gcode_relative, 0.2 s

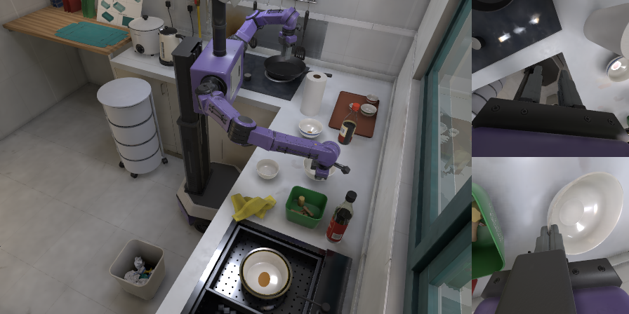R 596 -348 881, 0 31 -95, 0 95 31, 5. L 330 311 1080, 0 0 -100, 71 -70 1, 30. Base. Camera 461 -1331 1899, -17 69 -70, 97 25 2

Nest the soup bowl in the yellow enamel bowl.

T1 G91 G1 X-6.4 Y-9.1 Z14.8 A0.2 B0.0 C-4.8 S0.3
